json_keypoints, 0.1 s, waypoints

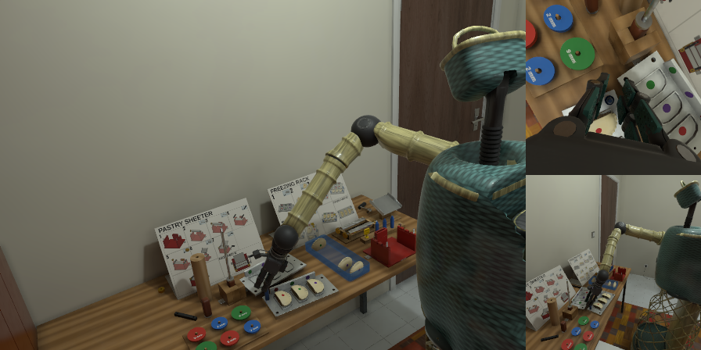R 627 387 93, 32 34 -88, 74 -67 1, 26. Base. Camera -507 886 1046, 83 -40 -39, -48 -87 -11
{"arm": {"points": [589.0, 346.1, 199.0, 610.5, 402.8, 92.9, 644.3, 372.0, 93.2]}, "base": [0.0, 0.0, 0.000]}

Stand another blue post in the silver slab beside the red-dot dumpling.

{"arm": {"points": [597.5, 321.5, 231.1, 618.5, 378.0, 124.8, 652.4, 347.3, 125.1]}}
